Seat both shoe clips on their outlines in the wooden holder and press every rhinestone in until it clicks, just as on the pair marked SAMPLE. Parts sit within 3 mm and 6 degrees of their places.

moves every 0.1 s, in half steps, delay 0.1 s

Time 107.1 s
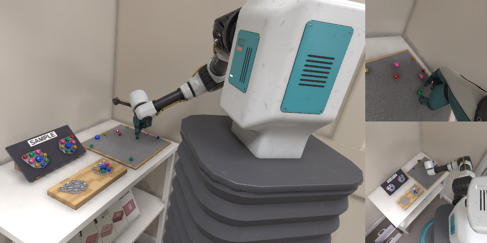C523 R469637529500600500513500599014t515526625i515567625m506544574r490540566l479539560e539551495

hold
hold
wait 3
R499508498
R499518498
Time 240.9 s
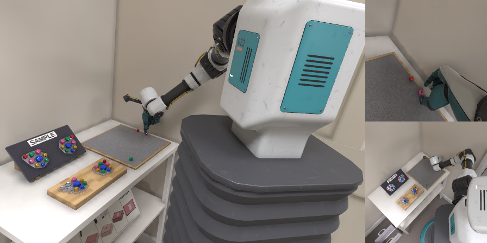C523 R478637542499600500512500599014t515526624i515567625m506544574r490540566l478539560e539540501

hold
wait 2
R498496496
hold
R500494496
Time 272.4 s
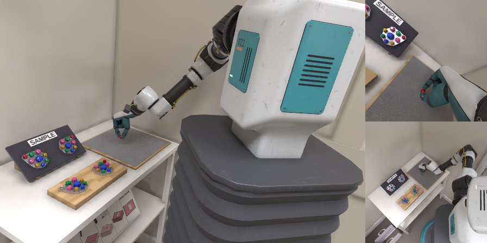C523 R452631504501600501408500538001t515535624i516556626m507545563r490542556l478542551e538533504

R473496427498438501500
R476496432499444503500
R476496434501446502500
R478498437500446500500
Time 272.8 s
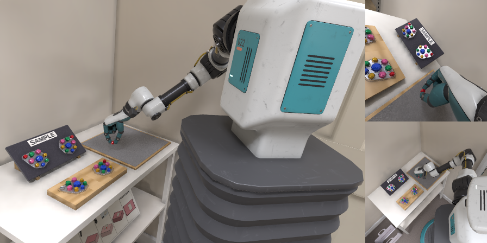C523 R448631491500600500400500501001t515535624i516556626m507545563r490542556l478542551e539539501

R477498436500444500500
R479498435502444499500
R478496433502444499500
R476496428499440498500
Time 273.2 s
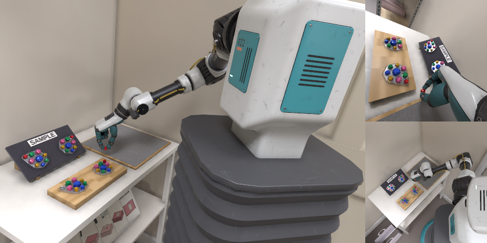C523 R443631477500600501408500460001t515535624i516556626m507545563r490542556l478542551e536546498

R474496419499432498500
R470496410500424500500
R467496403500420500500
R465498399500416500500
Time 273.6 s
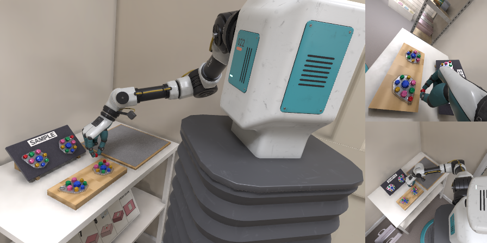C523 R438631461500600501436500423001t515535624i516556625m507545563r490542556l478542551e529557490

R467498399500414500500
R467496399500414500500
R465496399500414500500
R468498405502420499500
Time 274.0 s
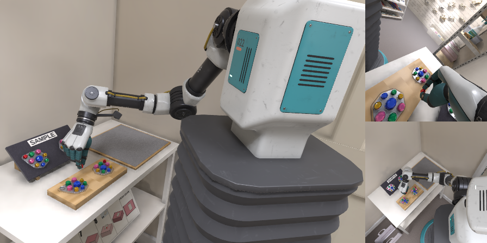C523 R431631441499600500490500401001t515535624i516556625m507545563r490542556l478542551e512573468

R472498414502426499500
R478496429502438499500
R485496448502454499500t503512496r499501499l500500499
R493502466502470499500
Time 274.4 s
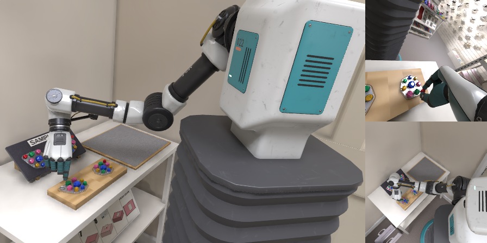C523 R425631424500600500537500407001t515535624i516556625m507545563r490542556l478542551e492574444

R497508479502482499500
R499516489
R500522496
R504520498t500511497
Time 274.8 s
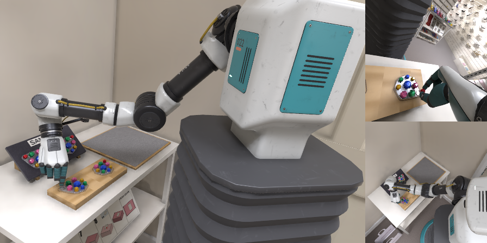C523 R424634421500600500547500412001t516535624i516556626m507545563r489543555l478542551e486572435

hold
R502500499
hold
hold
hold
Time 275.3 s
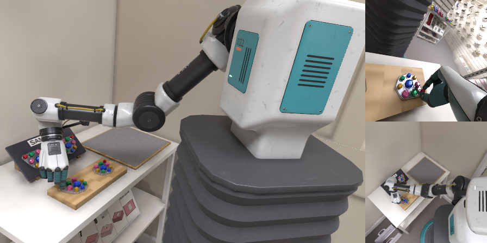C523 R424636421500600500547500412001t516535624i516556626m507545563r489543555l478542551e486572435

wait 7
R503498503500498500500
R504500505
R502500504
R503502501
hold
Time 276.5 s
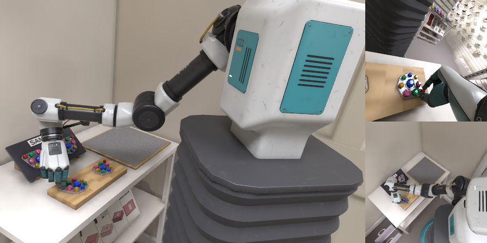C523 R424637422500600500548500412001t516535624i516556626m507545563r489543555l478542551e486571435

R504500498
hold
hold
hold
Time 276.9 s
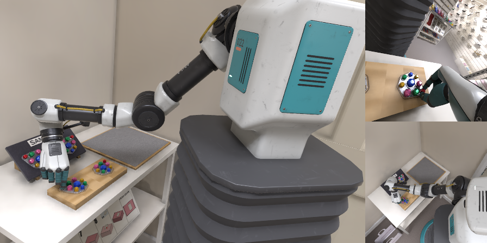C523 R424637422500600500548500412001t516535624i516556626m507545563r489543555l478542551e486571435

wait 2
Rt500506498i501494498
Rt500501500i500499500
Rt500498500i500502500
Rt500496500i499504500
Rt500493499i499508499m500500502r500499502l500499501
Rt500494500m500500504r500498506l501498505
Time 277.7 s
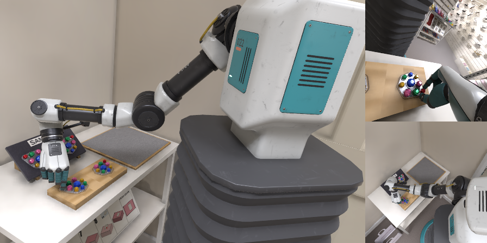C523 R424637422500600500548500412006t515531624i516560626m507545563r489543555l478542551e486571435

Rt500498500m500499504r500499504l501499504
Rm499499507r501498504l501498504
Rm499500504r500499505l501499504
Rm500501504
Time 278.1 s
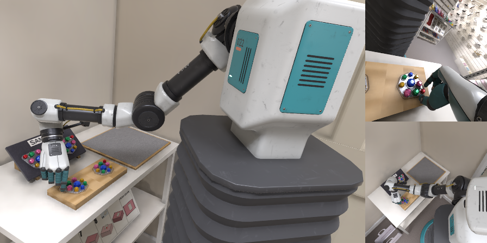C523 R424637422500600500548500412012t515528624i515566625m506543570r490540561l478539556e486571435

Ri500499500m500500502l500501503
Rm500500502r500500502l500500501
Rm500500502l500500501
R502494499m500500502
R502478499
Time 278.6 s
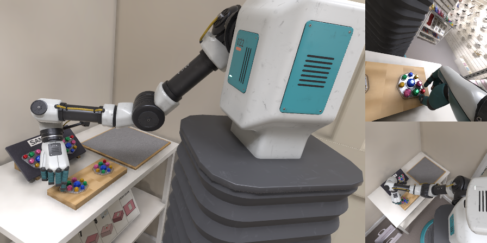C523 R424637422500600500548500412012t515528624i515566625m506544573r490540566l478539559e486571435

R502464499
R504470498
hold
hold
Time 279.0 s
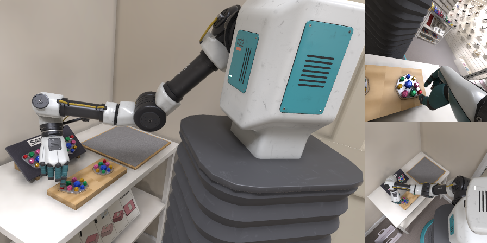C523 R424633422500600500548500412011t515528624i515566625m506544574r490540566l478539560e487572436

R502496499
hold
R504492498t499505500i500496500
R508486499
R519484498t500505500i501496500
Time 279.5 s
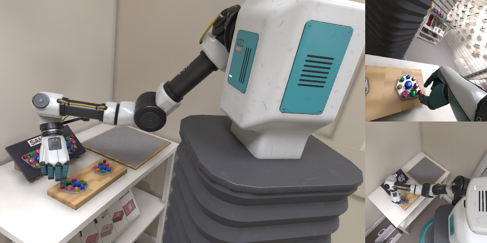C523 R425632422500600500548500412008t515531624i515564625m506544574r490540566l478539560e487572436

R535488495t500504500i500496500
R543494493t500504500i500496500
R543494493t500504500i500496500
R534494493t500504500i500496500
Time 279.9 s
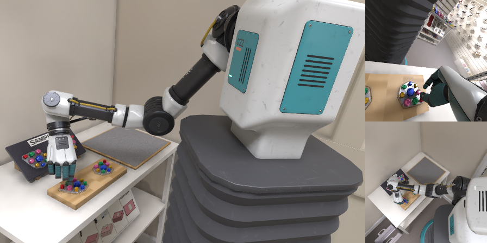C523 R431631421500600500548500412000t515536624i516559625m506544574r490540566l478539560e493576439

R523494496t500504500i500496500
R512496497t500504500i501495500
Rt500504500i501495500
Rt500503499i500498499
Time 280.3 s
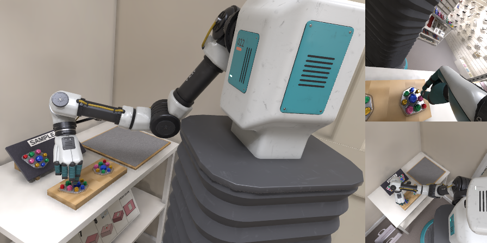C523 R435630421500600500548500412000t515540625i516554626m506544574r490540566l478539560e498578440

Rt501508498i501493498m500500499r500500499l501500499
Rt501512496i502489496m500500497r500500497l501500497
Rt501513496i502488496
Ri502488495m500500497r500500497l501500497
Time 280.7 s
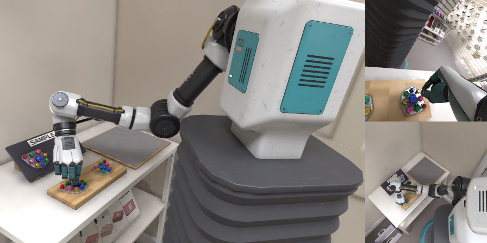C523 R435630421500600500548500412000t515543624i517553626m506544572r490540564l479539558e498578440

Rm500500497r500500497l501501497
Rm500500497r500500497
Rm500500497r500500497l500500498
Rm500500497r500501497l500500498
